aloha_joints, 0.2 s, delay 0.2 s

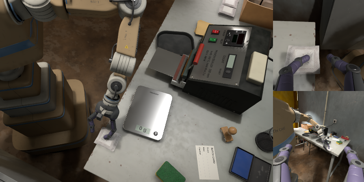R joints 37 45 -14 129 -56 31 160, 294 -83 301, -10 99 -7, 99 10 6, 126, tips 0 -74 146, 0 74 147. L joints 77 87 -103 113 -25 3 166, 389 385 18, 49 -42 -76, -57 -82 9, 42, tips 0 29 146, 0 -30 147. Torso joints 401. Camera 620 460 798, -44 13 -89, 19 98 4
[1.351, 1.525, -1.805, 1.967, -0.434, 0.045, 2.905, 0.33, 0.000, 0.029, 0.146, 0.000, -0.030, 0.147, 0.644, 0.792, -0.247, 2.254, -0.969, 0.535, 2.798, 1.00, 0.000, -0.074, 0.146, 0.000, 0.074, 0.147, 0.401]

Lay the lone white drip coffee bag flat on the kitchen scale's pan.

[1.343, 1.523, -1.809, 1.980, -0.430, 0.040, 2.912, 0.29, 0.000, 0.029, 0.146, 0.000, -0.024, 0.146, 0.645, 0.792, -0.246, 2.255, -0.969, 0.535, 2.799, 1.00, 0.000, -0.074, 0.146, 0.000, 0.074, 0.147, 0.401]
